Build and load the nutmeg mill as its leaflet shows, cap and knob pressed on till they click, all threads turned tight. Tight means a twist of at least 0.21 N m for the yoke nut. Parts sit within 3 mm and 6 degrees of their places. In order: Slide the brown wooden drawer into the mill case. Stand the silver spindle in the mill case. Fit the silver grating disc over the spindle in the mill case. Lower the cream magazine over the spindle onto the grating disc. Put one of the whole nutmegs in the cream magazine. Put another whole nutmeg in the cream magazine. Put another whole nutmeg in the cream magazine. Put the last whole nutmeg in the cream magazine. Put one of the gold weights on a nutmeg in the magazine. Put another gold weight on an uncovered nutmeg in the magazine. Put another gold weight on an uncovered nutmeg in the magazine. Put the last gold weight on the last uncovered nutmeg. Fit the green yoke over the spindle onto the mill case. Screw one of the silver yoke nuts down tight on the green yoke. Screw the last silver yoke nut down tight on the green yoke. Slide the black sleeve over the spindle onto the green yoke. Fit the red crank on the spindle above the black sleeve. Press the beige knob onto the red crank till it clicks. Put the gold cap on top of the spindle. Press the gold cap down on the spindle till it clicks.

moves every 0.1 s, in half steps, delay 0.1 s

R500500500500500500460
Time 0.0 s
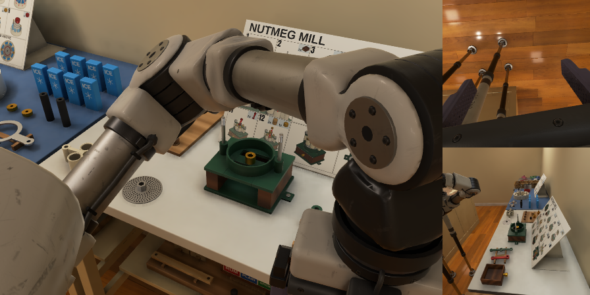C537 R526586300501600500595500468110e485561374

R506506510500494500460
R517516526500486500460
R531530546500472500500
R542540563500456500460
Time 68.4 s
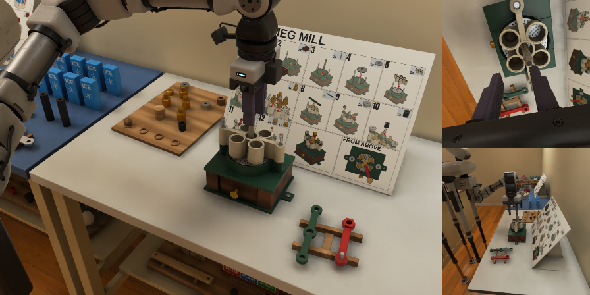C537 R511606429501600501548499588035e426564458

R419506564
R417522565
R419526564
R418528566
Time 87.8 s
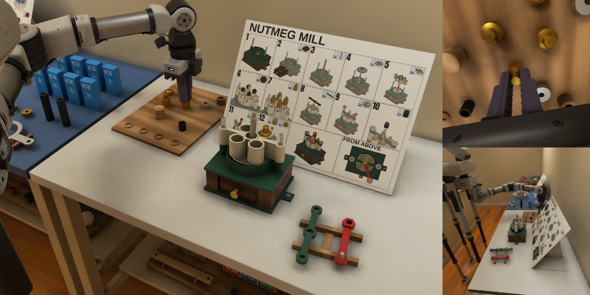C537 R474645509500600501547499588012e392592469

R519452455
R529448429
R535448414
R536448412
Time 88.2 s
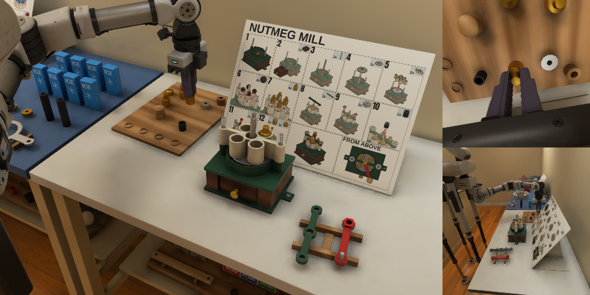C537 R480635496500600502547498588012e393586468

R537448411498500499500
R536448410
R536450410
R537448411
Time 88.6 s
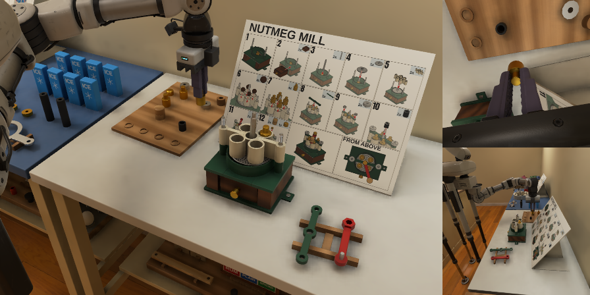C537 R488624476501600501547498588012e398580467

R536448412
R536448412
R537450411
R539450412
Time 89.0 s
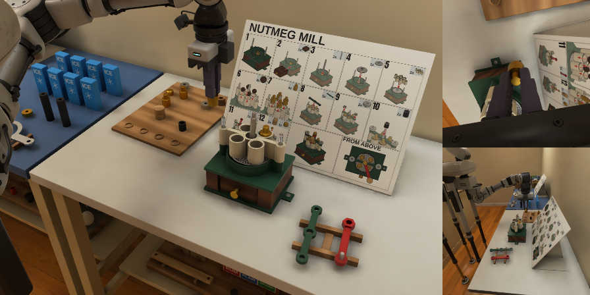C537 R496612456501600501547499588012e407572465

R538456409
R539466407
R535500414
R529534429
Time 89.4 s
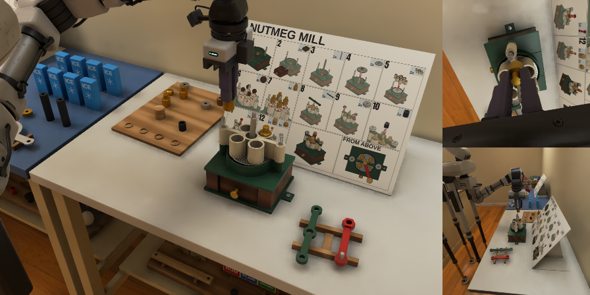C537 R504607436501600501548499588012e418566461

R518550457
R508548482
R500528496
hold
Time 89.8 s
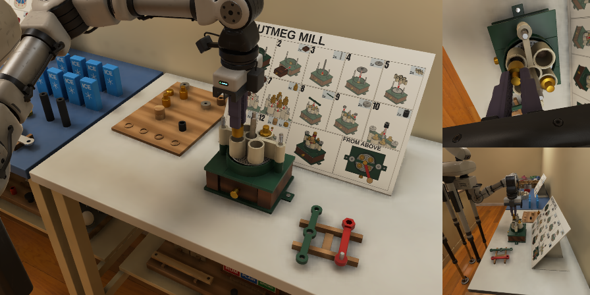C537 R506616431501600501547499588012e422570461

R499500502
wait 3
R500500500
R499502502
R499506502
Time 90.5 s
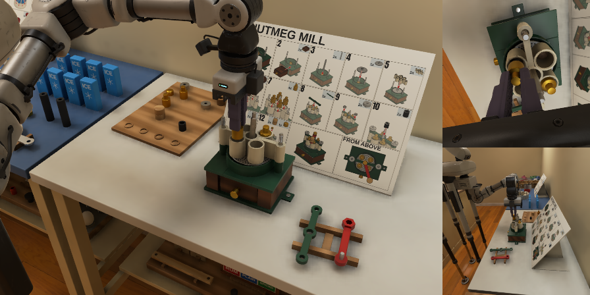C537 R506616431501600501547499588012e421570462

R499510502
R500510500
R500510500
R498510499
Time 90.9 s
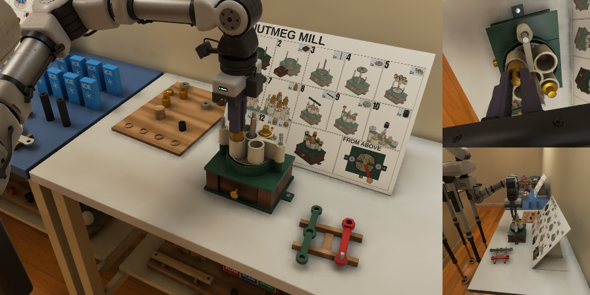C537 R506618431501600501547499588012e421571462

R498512499
R500510500
R500510500
R500510500
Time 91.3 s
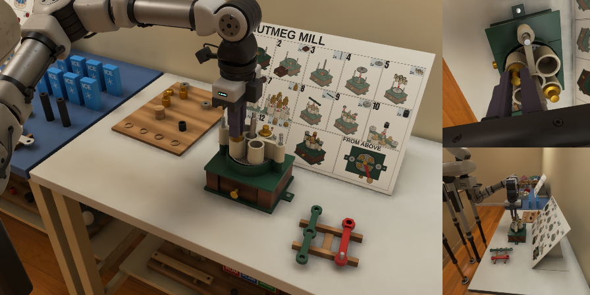C537 R506621431501600501547499588012e421572462

R500510500
hold
hold
hold
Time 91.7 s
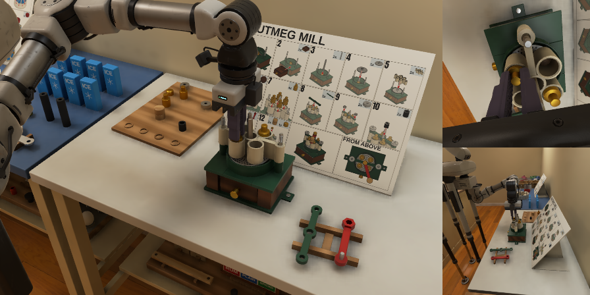C537 R506622431501600501547499588012e421572463

R502502501500500500514
hold
hold
R500502500
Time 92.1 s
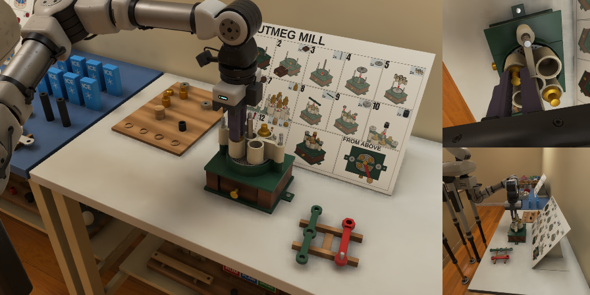C537 R506622431500600501547499588013e421572463

hold
hold
hold
R499482502
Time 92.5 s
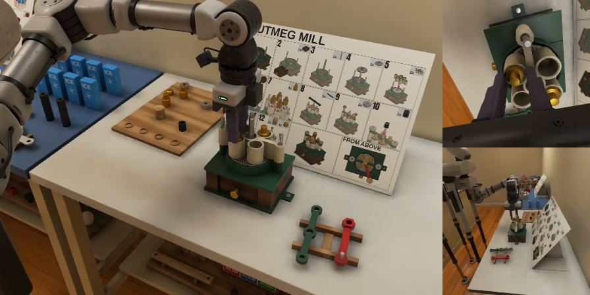C537 R506622431501600501547499588026e421573463

R497460505
R485448526
R472448553
R459474576
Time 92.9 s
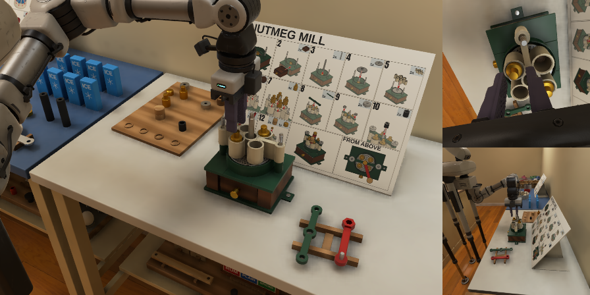C537 R504614435501600501548499588026e417569462

R450508587
R448528590
R448534590
R448534590
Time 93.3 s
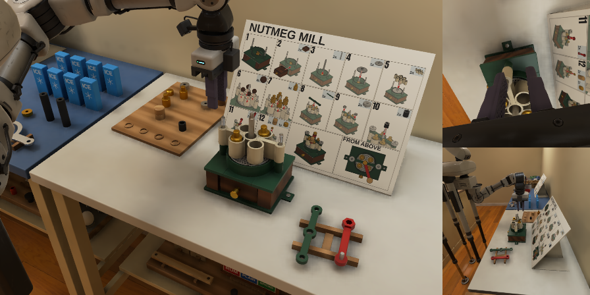C537 R493615454501600501548499588026e402574466

R448534590
R450536591
R450536591
R448536590
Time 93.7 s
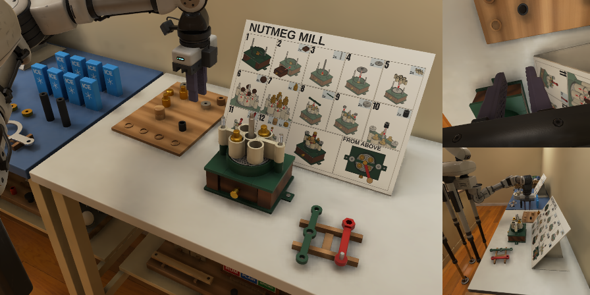C537 R482623474500600501548499588026e391580467

R448534590
R448534590
R450534591
R451536589
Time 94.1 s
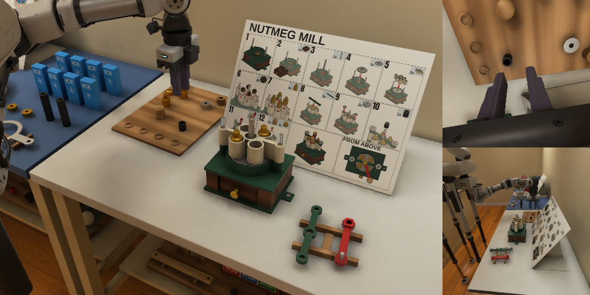C537 R471631494500600501547499588026e384585467

R454534584
R459528571
R469522554
R483512529
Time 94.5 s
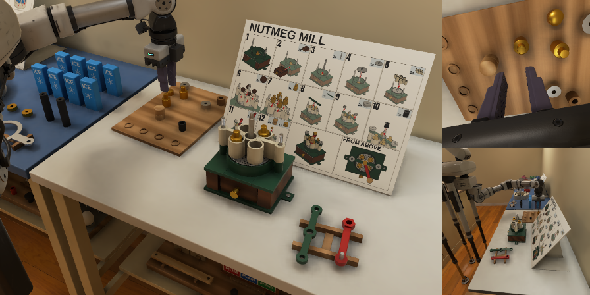C537 R461637511500600501547499588026e382589467

R494504510
hold
hold
R501518498500498500500
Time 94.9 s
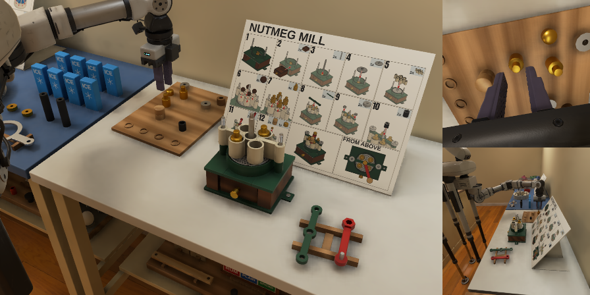C537 R460638513500600501547499588026e381589467

R501536498
R500542500e496530502
R500534500e501522503
R501520498e502510501
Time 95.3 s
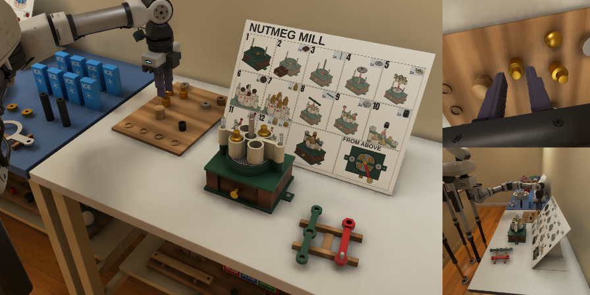C537 R460645513500600501547499588026e381594468

Re502502501
hold
hold
R500500500500500500474
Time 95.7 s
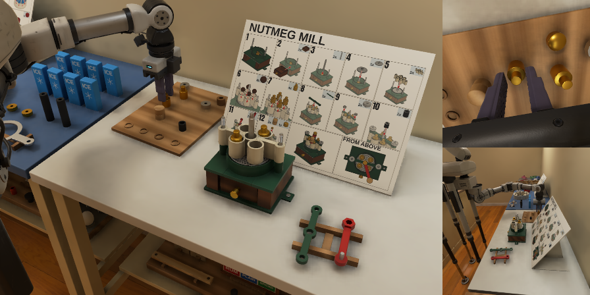C537 R460647513500600501547499588026e381594468

hold
hold
hold
hold
hold
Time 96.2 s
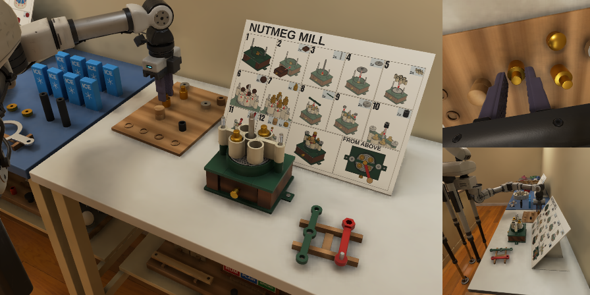C537 R460647513500600501547499588013e381594468

hold
hold
R500498500
R503482495
R510464487
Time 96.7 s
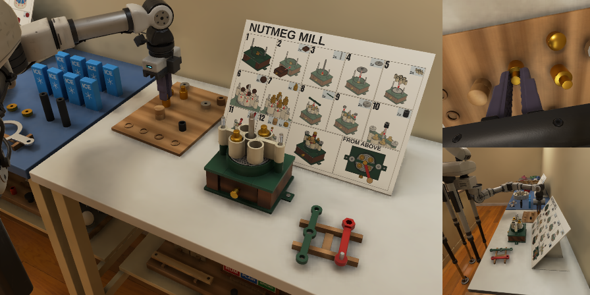C537 R460645513500600501547499588012e381593468

R524452463
R536448442
R545446429
R547446426
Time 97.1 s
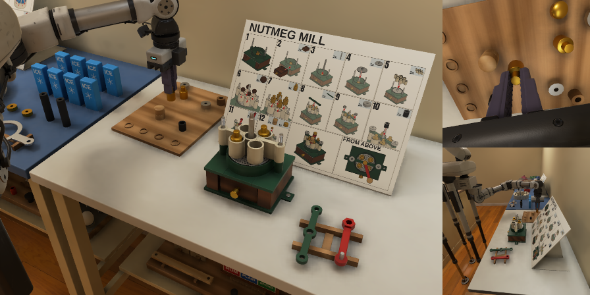C537 R467635502500600501547499588012e383587467

R547446426
R549446427
R547446426
R548444424
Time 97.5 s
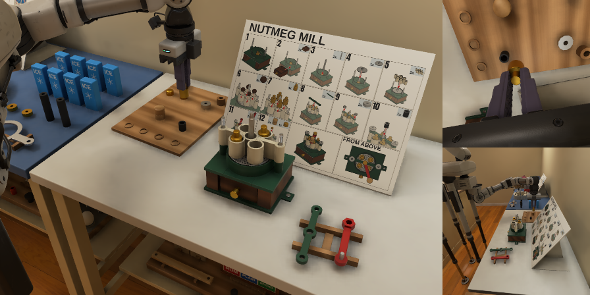C537 R478623485500600501547499588012e390580467

R548444424
R547446426
R549448427
R549446427
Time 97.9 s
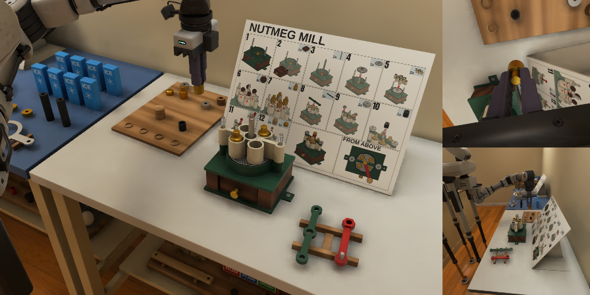C537 R488611469500600501547499588012e399573465

R547446426
R548448424
R551452423
R552456421
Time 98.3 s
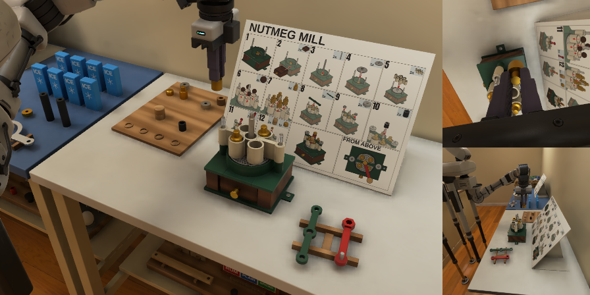C537 R499600452500600501547499588012e412565462

R553468420
R555484416
R550512420
R544542428
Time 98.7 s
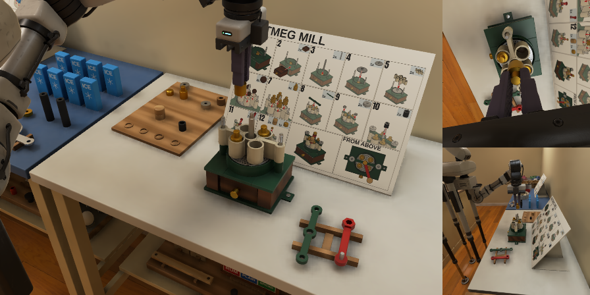C537 R511597434500600501547499588012e425561456

R532568449
R521580468
R509572484
R501552494
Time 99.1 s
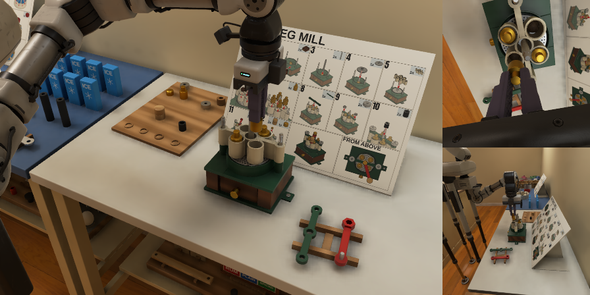C537 R516612426500600501547499588012e431567457

R500526500
R500508500
hold
hold
R500500500
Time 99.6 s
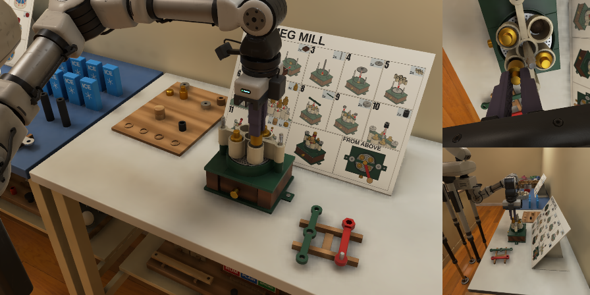C537 R516616426501600501547499588012e431568458

R499506502
R499510502
R500510500
R500510500500502500500
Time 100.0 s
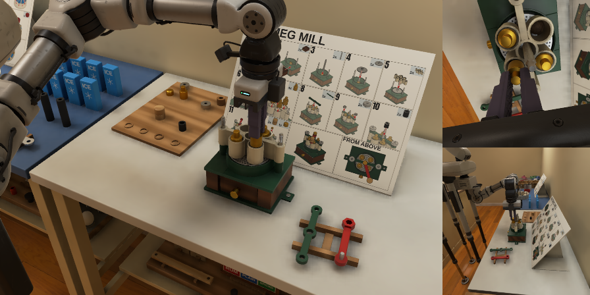C537 R516618426501600501547499588012e431569458

R500512500
R500512500
R498512499
R498510499
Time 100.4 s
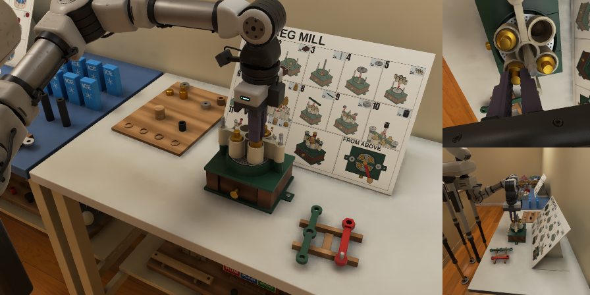C537 R516620426501600501548499588012e431570459

R500510500
R500508500
R500504500
hold
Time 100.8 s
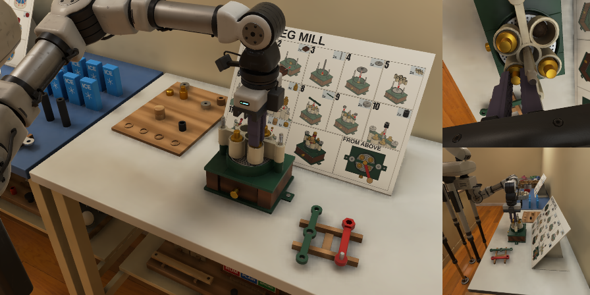C537 R515622426501600501548499588012e431571459

hold
R500500500500500500514
hold
hold
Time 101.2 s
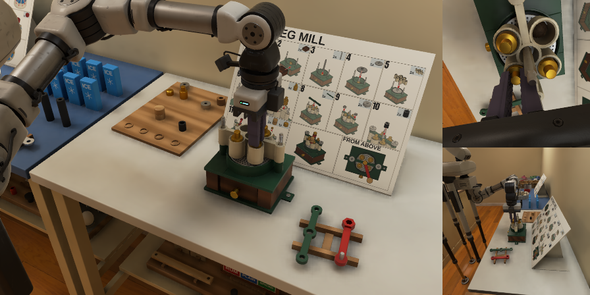C537 R515622426501600500548499588014e431571459

hold
hold
hold
R502488501
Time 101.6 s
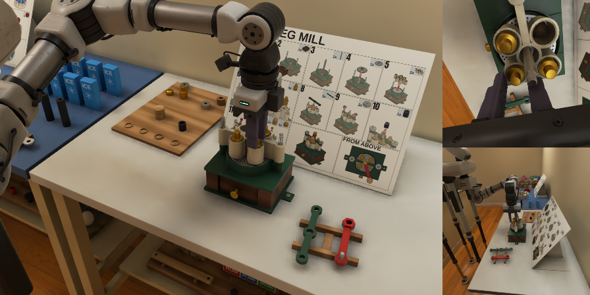C537 R515622426501600501548499588026e431571459

R501468503
R497444505
R494422510
R486428533
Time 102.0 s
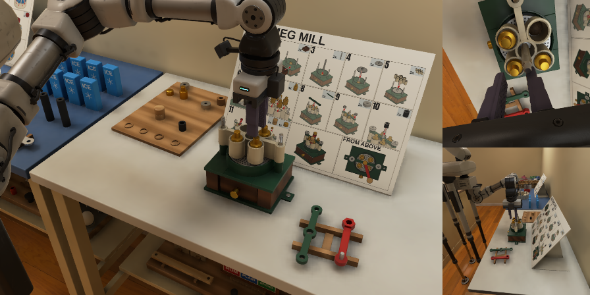C537 R515610427501600501548499588026e430566457

R472464565
R461502588
R457524595
R456532592
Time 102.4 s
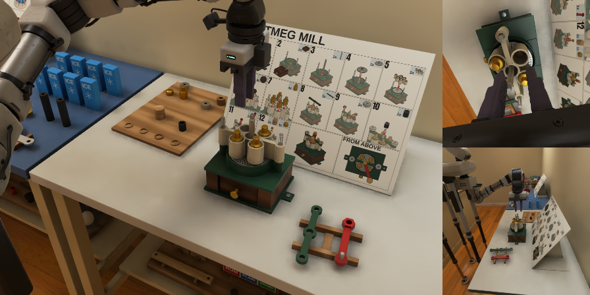C537 R507608444501600500548499588026e419567461

R457534591
R459536592
R458536593
R458534593
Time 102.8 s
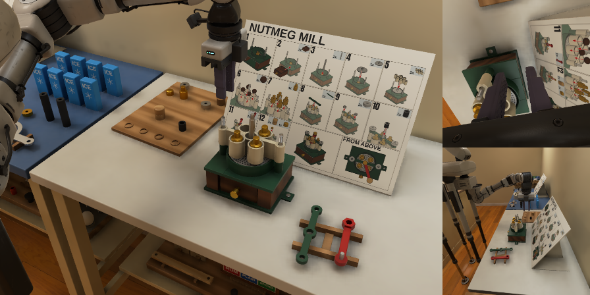C537 R498616464501600500548499588026e408573465

R459534592
R459536592
R458536593
R456534592
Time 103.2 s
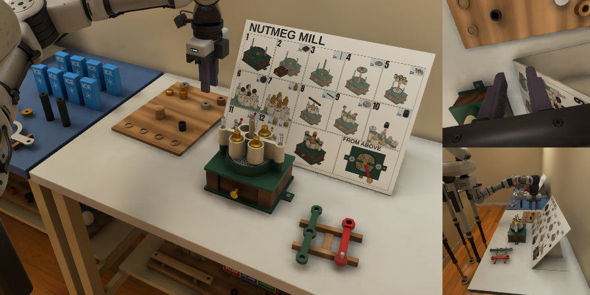C537 R489623485501600500548499588026e401578467

R457536591
R459534592
R459536592
R459534592
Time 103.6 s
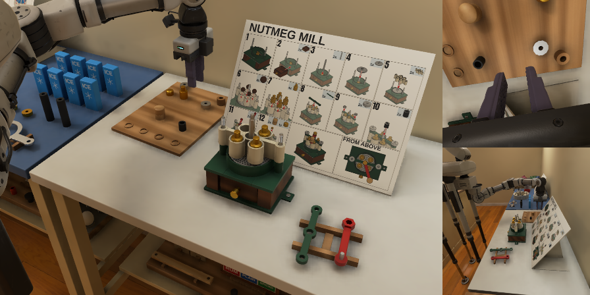C537 R480631505500600500548499588026e397584468

R460534590
R465530577
R473522559
R484514537
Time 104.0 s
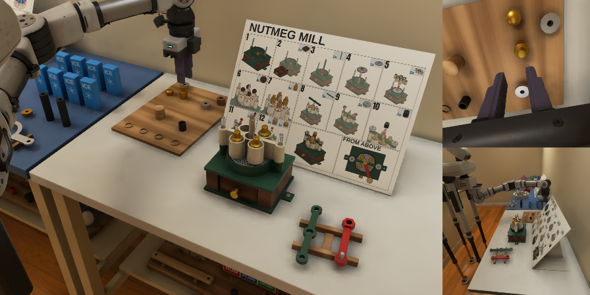C537 R472637522501600500547499588026e398588469

R494506515
hold
hold
hold
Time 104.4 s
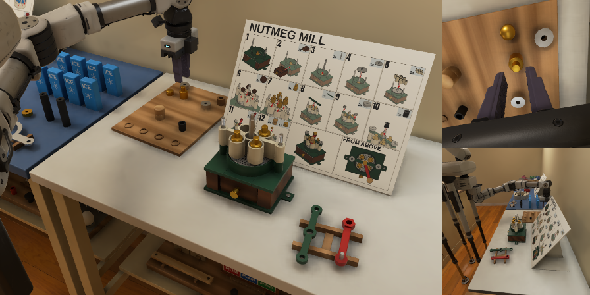C537 R471638524501600501548499588026e398588469

R502518501
R502538501
R500544500
R498536499501498498500
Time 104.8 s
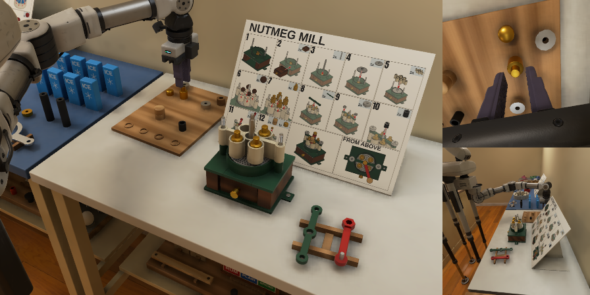C537 R471644524500600501548499588026e398591469

R500520500
R500506500
hold
hold
R500500500500500500474
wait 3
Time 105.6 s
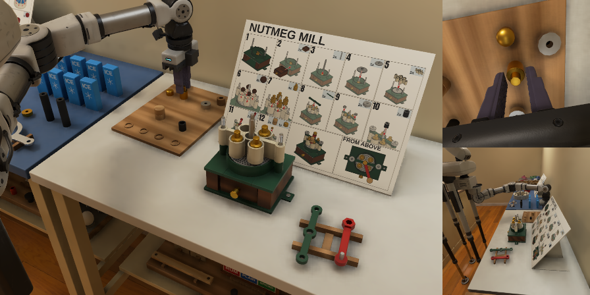C537 R471647524501600501547498588026e397593469

hold
hold
R500496500
R503480495
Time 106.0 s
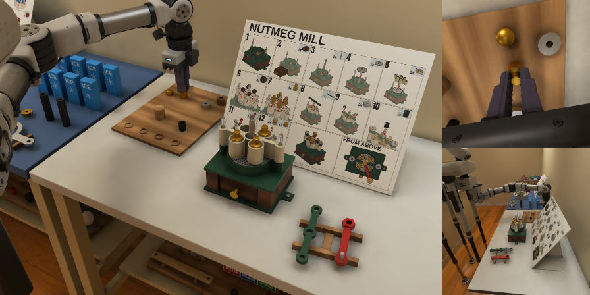C537 R471647524501600501547498588012e397593469

R506460485
R518450460
R532450433
R541456417e499480497
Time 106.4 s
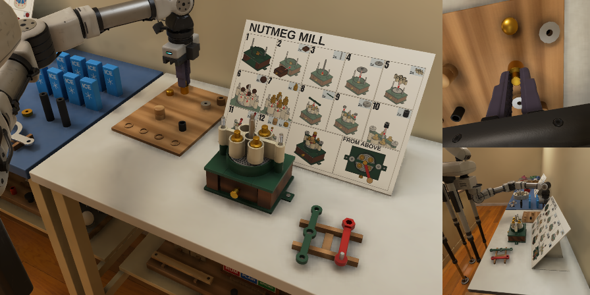C537 R474638518501600502547498588012e396587469

R543462409499500502500
R545464406
R545464406
R545464406
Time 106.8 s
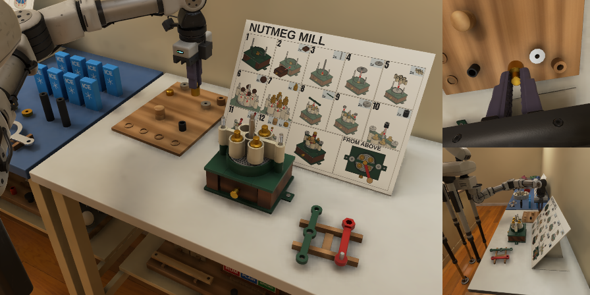C537 R484630498500600502547498588012e398583468

R547466407
R546466409
R544466408
R544466408
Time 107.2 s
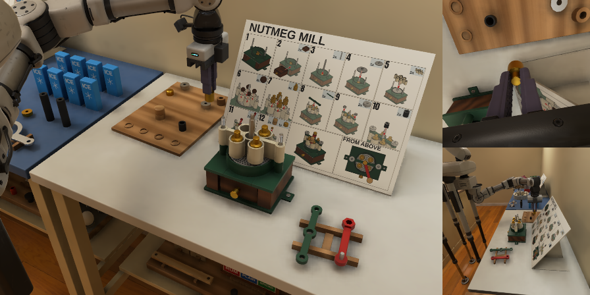C537 R494623477500600502547498588012e405578467

R545466406
R545466406
R546466409
R545470410
